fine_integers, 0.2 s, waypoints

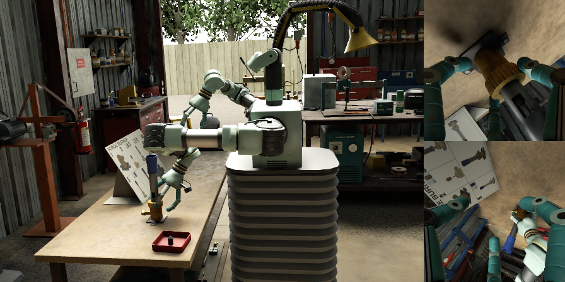R 416 -253 325, 51 18 -84, -63 75 -22, 80, tips 0 -48 147, 41 24 146, -42 24 146. L 486 38 65, 51 27 -82, -5 96 28, 73, tips 0 44 147, 38 -22 146, -39 -22 147. Base. Camera 22 1475 653, 16 -96 -22, -99 -15 -5
41561,-25290,32507,-9506,23871,-346,7998,0,-4795,14658,4144,2404,14647,-4160,2416,14626,48607,3767,6459,398,25805,3884,7284,0,4439,14664,3827,-2211,14625,-3866,-2238,14668,0,0,0

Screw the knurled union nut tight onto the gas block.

41559,-25271,32548,-9508,23863,-344,8032,0,-4797,14653,4142,2357,14659,-4184,2441,14629,49076,3067,6530,-5982,25701,5633,7243,0,4444,14664,3773,-2177,14637,-3816,-2224,14663,7,-15,-4
